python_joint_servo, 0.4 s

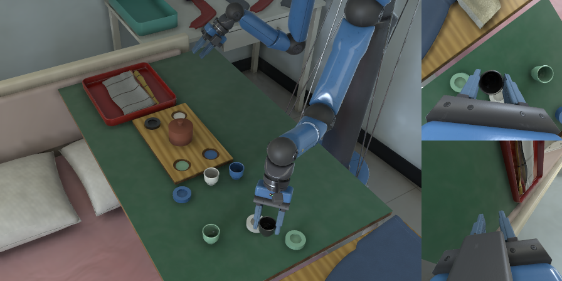R joints 4 -6 134 3 -86 -93, 502 -235 87, 67 0 -75, 75 0 67, 33. L joints 44 39 76 -5 -94 -167, 525 676 86, 20 32 -93, 86 -52 0, 49. Torso joints 547. Base. Camera 884 1376 1097, -20 -71 -67, -97 25 2
right.servo_j([0.075, -0.098, 2.334, 0.053, -1.508, -1.631])
right.gripper.move(0.033)
left.servo_j([0.771, 0.678, 1.334, -0.091, -1.640, -2.910])
left.gripper.move(0.049)
torso.move(0.547)
base.move(0.000, 0.000, 0.000)

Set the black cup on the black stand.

left.servo_j([0.709, 0.663, 1.418, -0.100, -1.710, -2.899])
left.gripper.move(0.045)
